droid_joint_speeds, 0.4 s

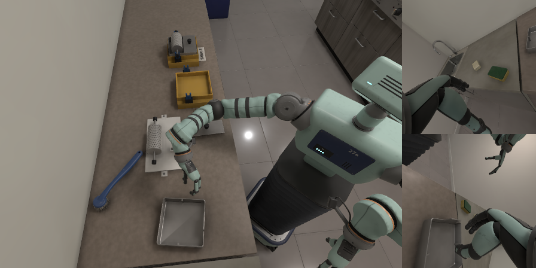R joints 36 63 -5 91 128 -97 -39, 505 -342 168, 40 5 -91, 14 98 11, 35, tips 13 15 104, 17 63 105, 3 63 105. L joints 104 58 -71 120 116 -114 129, 425 100 258, 0 1 -100, -99 -14 0, 81, tips 13 10 103, 18 -89 104, 3 -89 105. Torso joints 377. Base. Camera 674 -125 950, -40 -36 -84, -66 75 -1

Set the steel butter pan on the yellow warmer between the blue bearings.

[0.56, -0.14, -0.53, -0.35, 0.26, -0.53, -0.04, 0.56, 0.000, 0.000, 0.000, 0.000, 0.000, 0.000, 0.000, 0.000, 0.000, -0.01, 0.00, 0.00, 0.00, 0.00, 0.00, -0.01, 0.00, 0.000, 0.000, 0.000, 0.000, 0.000, 0.000, 0.000, 0.000, 0.000, 0.000, 0.000, 0.000, 0.000]
